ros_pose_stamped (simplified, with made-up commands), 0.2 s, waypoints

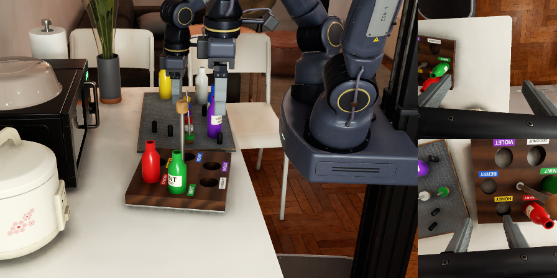R 466 2 956, 1 0 -100, 2 100 0, 47. L 349 383 1109, 0 0 -100, 0 100 0, 110. Base. Camera 349 1308 1474, 2 -90 -44, -100 -3 2
right_pose: {position: {x: 0.4659, y: 0.0023, z: 0.9564}, orientation: {x: 0.012, y: 1.000, z: 0.001, w: 0.003}}
right_gripper: {position: 0.0475}
left_pose: {position: {x: 0.3490, y: 0.3833, z: 1.1094}, orientation: {x: 0.000, y: -1.000, z: 0.001, w: 0.001}}
left_gripper: {position: 0.1100}
base: {forward: 0.0000, left: 0.0000, turn_left: 0.000}

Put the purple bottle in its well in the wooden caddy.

right_pose: {position: {x: 0.4417, y: -0.0462, z: 0.9608}, orientation: {x: -0.015, y: 1.000, z: 0.000, w: 0.000}}
left_pose: {position: {x: 0.3491, y: 0.3833, z: 1.1095}, orientation: {x: 0.000, y: -1.000, z: 0.000, w: 0.001}}
base: {forward: -0.0001, left: -0.0001, turn_left: 0.000}
